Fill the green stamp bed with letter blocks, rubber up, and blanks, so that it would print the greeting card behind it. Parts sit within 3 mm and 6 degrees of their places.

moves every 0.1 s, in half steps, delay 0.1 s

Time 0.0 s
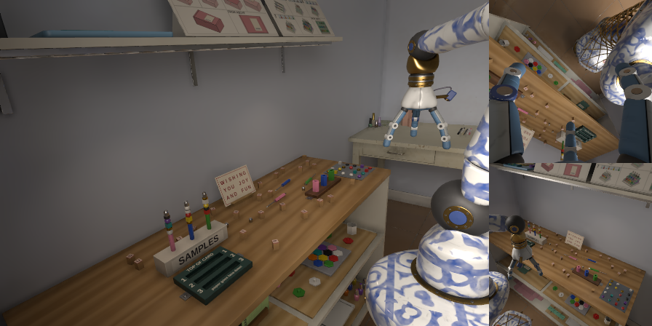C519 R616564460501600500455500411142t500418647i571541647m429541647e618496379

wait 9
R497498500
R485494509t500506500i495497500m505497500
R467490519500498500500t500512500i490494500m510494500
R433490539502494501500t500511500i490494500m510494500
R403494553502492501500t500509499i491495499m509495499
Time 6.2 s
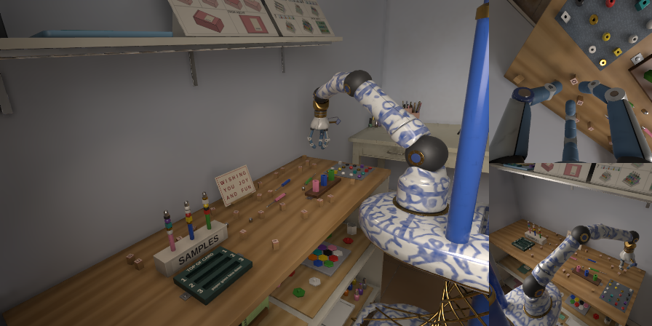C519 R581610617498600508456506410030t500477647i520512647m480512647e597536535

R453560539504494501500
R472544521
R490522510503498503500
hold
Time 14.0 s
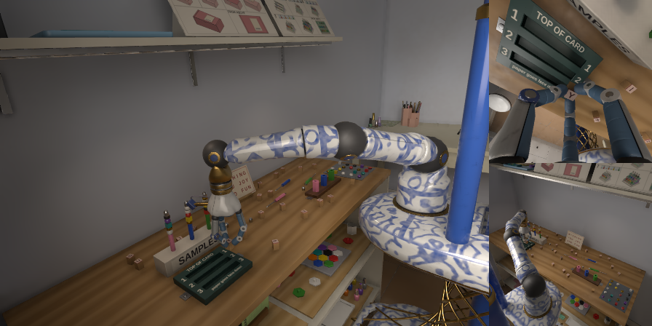C519 R475620434502600497565502576015t500486645i515507646m486507646e556555435

R495512493
hold
Ri488497495
hold
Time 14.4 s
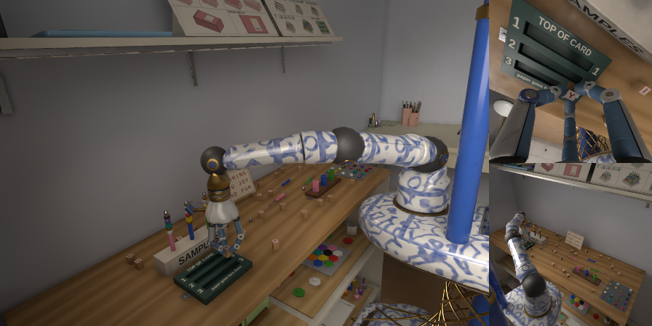C519 R475622433501600496567502574015t500486645i515507646m485507646e556556435

hold
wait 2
R500500503
R499502504
R499504504
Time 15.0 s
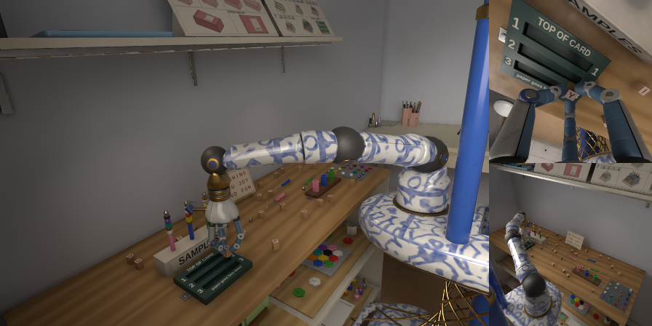C519 R475622433501600496567502574015t500486645i515507646m486507646e556556435

R498508506
R498508506500502500500
R498508506
R498508506
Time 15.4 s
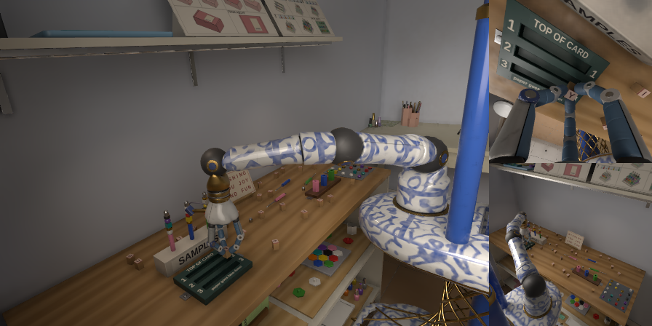C519 R474624434501600496567502574015t500486645i515507646m486507646e555557436

R499508507
R498508506
R500510503
R500510500
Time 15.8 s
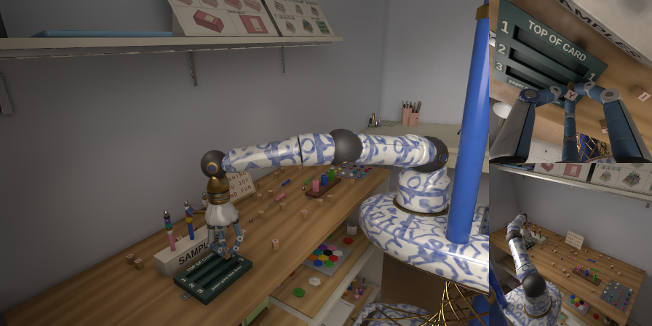C519 R474626436501600496567502574015t500486645i515507646m486507646e555558436

R500510500
R500510500500500503500
R502512501
R502512501
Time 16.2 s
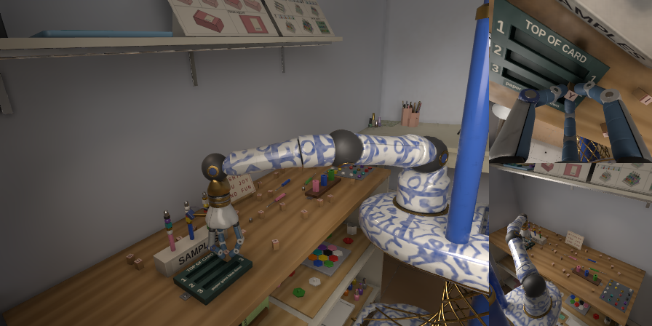C519 R474628435500600496567503574015t500486645i514507646m485507646e555558435

R500510503m512497495
hold
hold
R500500500i488497494
hold
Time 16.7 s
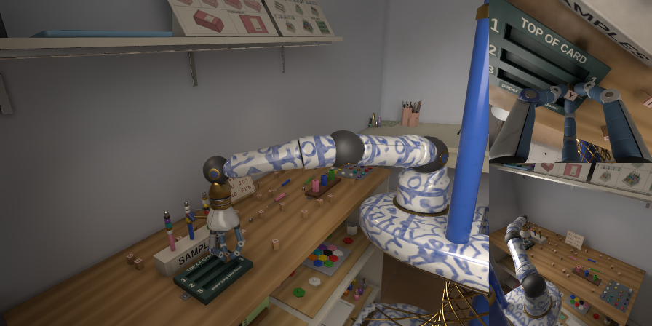C519 R474629436500600496567503574015t500486645i514507646m485507646e555558435

hold
Rt500501500i494498498m506499498
Rt500501500i500500501m501500500
Rt500499500i501501500m499500500
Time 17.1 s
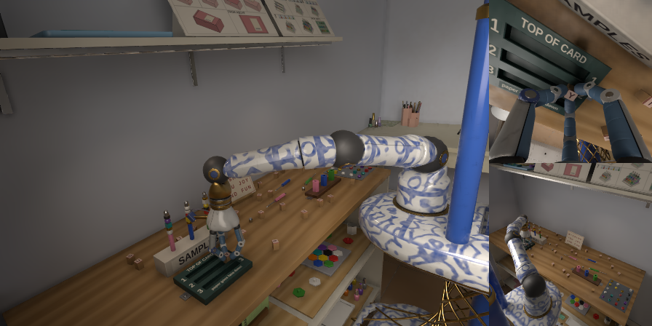C519 R474629436500600496567503574016t500486645i515507646m485507646e555558435

Rt500498500i501501500m499501500
Rt500497499i502501499m498501499
Rt500497500i502502500m498502500
Rt500497500i503502500m497502500
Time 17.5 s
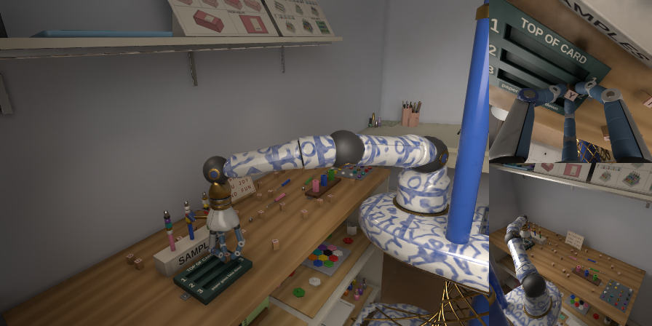C519 R474629436500600496567503574020t500483645i517508646m483508646e555558435

Rt500496501
Rt500496501i502502500m498502500
Rt500496501
R500494500
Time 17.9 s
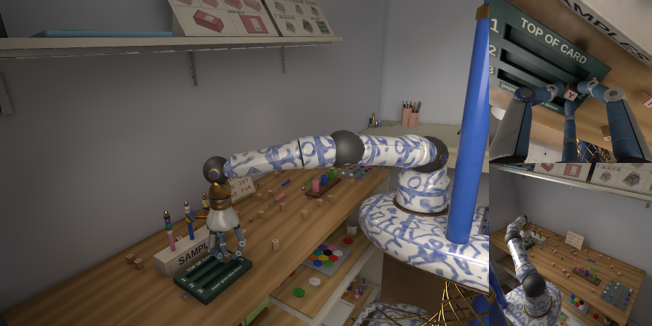C519 R474629436500600496567503574027t500479646i519511646m480510646e555558435

R500486500m499501501
R505472509500494500500
R513454526500484500500
R525448551500466500500e518452497
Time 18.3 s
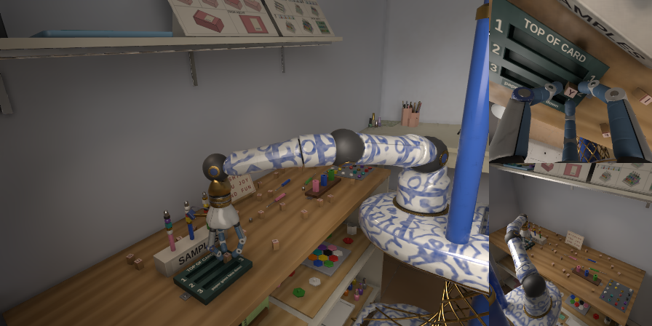C519 R475625437500600496565503576030t500477646i520511646m479511647e557554435

R540454584500446500500e524440499
R551466608503432500500e526436506
R557476620503428500500e523436519
R559484622503426500500e519442528
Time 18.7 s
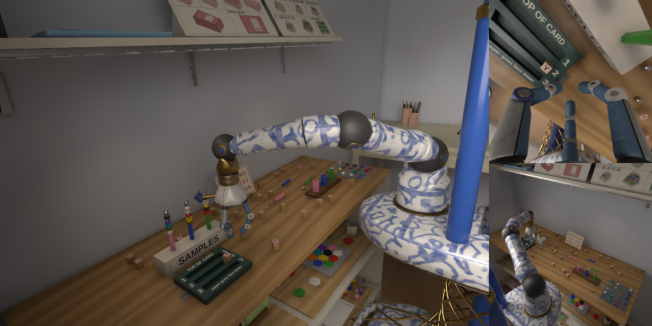C519 R484617455501600496530503595030t500477646i520511646m479512647e562541436

R560488623503426500500e515446535
R560490623503426500500e515450543
R559492625503426500500e512454548
R559494625503426500500e510458554
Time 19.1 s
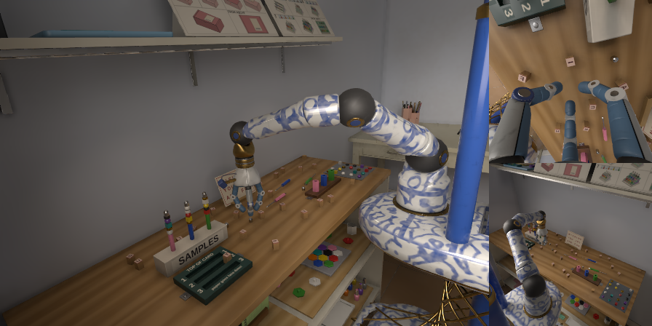C519 R496614480502600498478503598030t500477646i520511646m479512647e565530445

R559496625503426500500e511462560
R559496625503428500500e511466566
R559496625503428500500e512470568
R559496622502426501500e512474571
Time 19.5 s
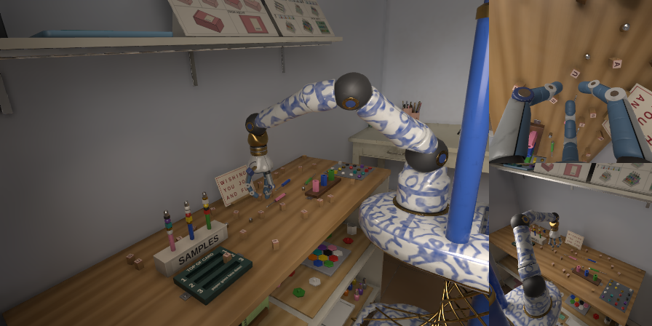C519 R509614505502600500432502573030t500477646i520511646m479512647e567523458

R559498622502426501500e512480574
R559498622502426501500e513484577
R560498623503426500500e513490580
R560500623503426500500e513494583
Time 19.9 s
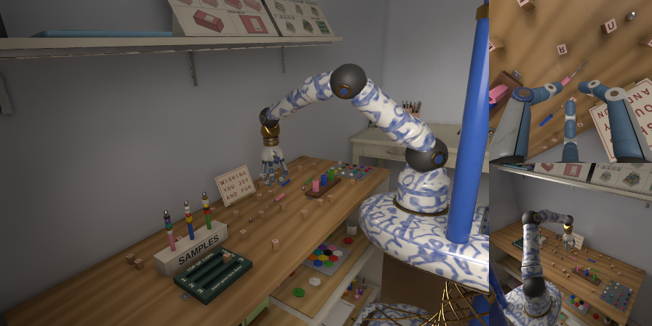C519 R521613531501600501404501528030t500477646i520511646m479512647e570519475

R559502622502426501500e513500583
R557502623502426501500
R559504622500426500500
R559504622500426500500
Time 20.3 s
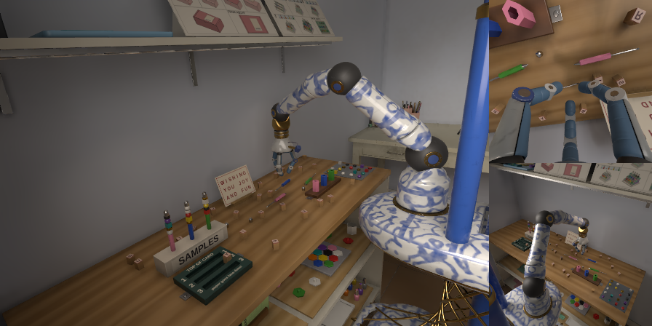C519 R534614556500600501403500476030t500477646i520511646m479512647e574520493

R559506622502426501500
R559508622502428501500e524534588
R559510622503428500500e525542590
R558514619503426500500e528550592
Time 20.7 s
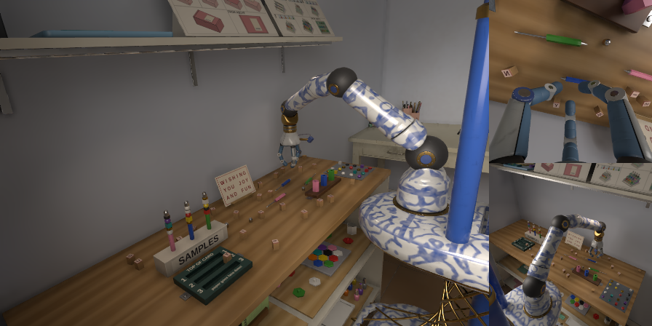C519 R547615581500600500428500430030t500477646i520511646m479512647e579528513

R558520616502428501500e536560593
R547524597502438501500
R531524566502456501500
R514516534502476501500
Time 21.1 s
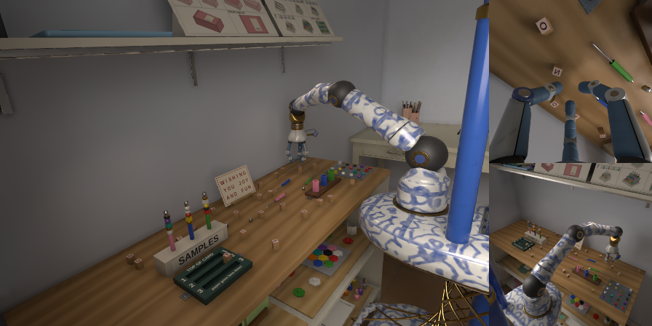C519 R558619603499600499468499405030t500477646i520511646m479512647e586539530

R506508512500490500500
hold
hold
hold
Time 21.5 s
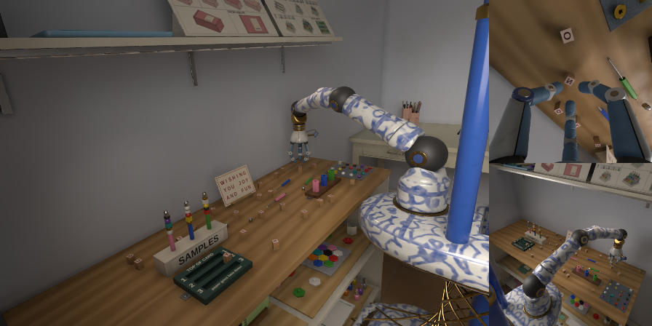C519 R559621606499600499475499403030t500477646i520511646m479512647e586541531

hold
R500506503
R502514504503500500500
R505524507
R505530507501502498500
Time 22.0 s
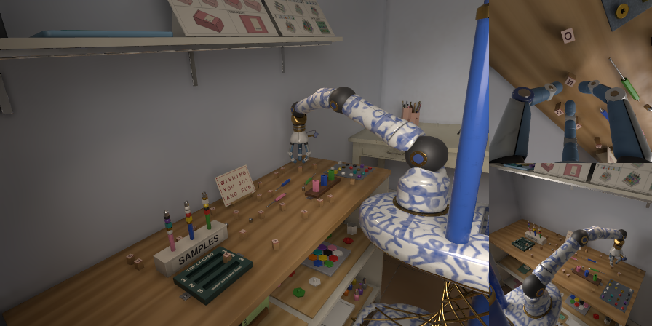C519 R559623607500600500475500403030t500477646i520511646m479512647e586542532

R503530505
R500526503
R500518500
R500514500
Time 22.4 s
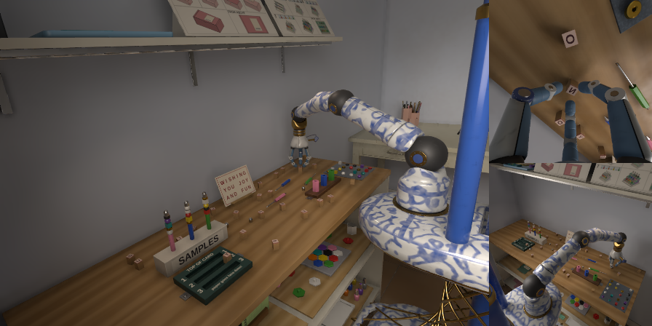C519 R560629608500600500474500403030t500477646i520511646m479512647e586545533

hold
R500502500
Rt500502501i498499501m503499500
Rt500507501i494496501m508496500
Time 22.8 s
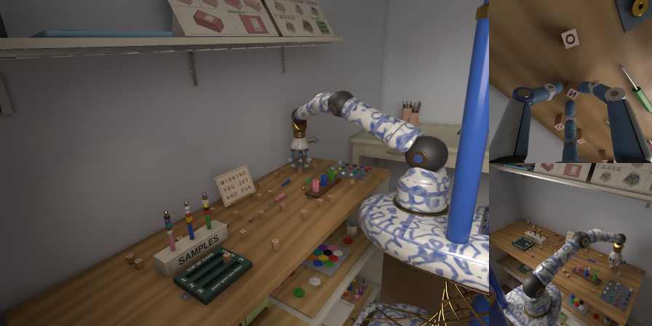C519 R560630608500600500474500403030t500477646i520511646m479511647e585545533

Rt500512500i490494500m511494500
Rt500504498i495497498m505497498
Rt500505497i492496495m509495495
Rt500506496i488495493m512494493
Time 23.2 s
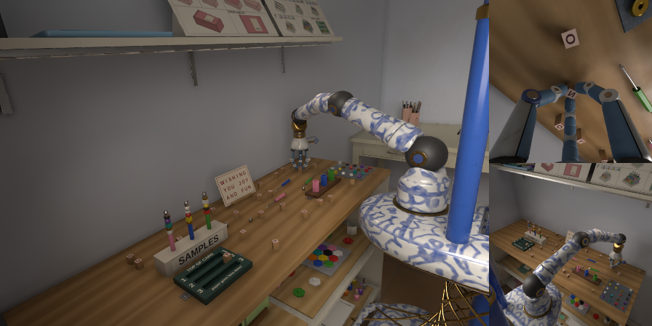C519 R560630608500600500474501403016t500485646i515507647m485507647e585545533

Rt500506497
Ri489496495m511496495
hold
hold
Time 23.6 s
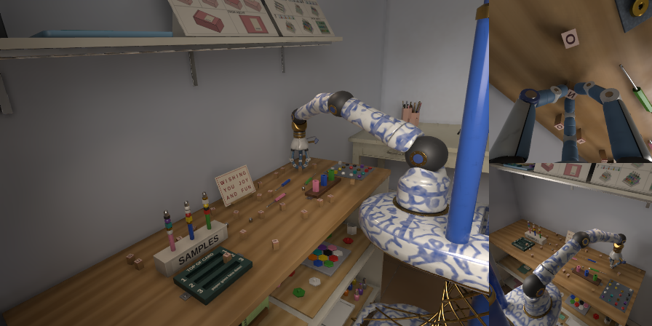C519 R560630608500600500474501403015t500487645i515507646m486507646e585545533

R500490500
R501478498
R500456487500502500500
R497440472500504500500
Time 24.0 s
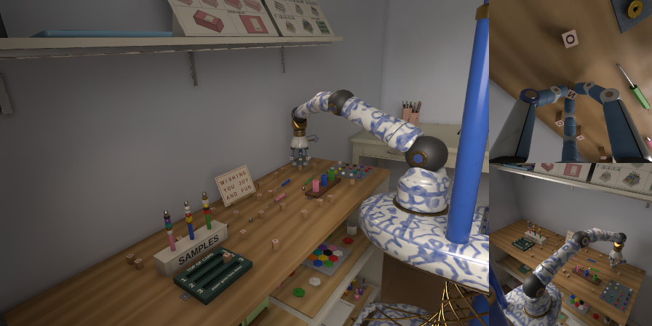C519 R560626607500600500474500404015t500487645i515507646m486507646e586542532

R495432439500508500500
R496438407499512502500e494404418
R494452383499514502500e497402402
R495468373499514502500
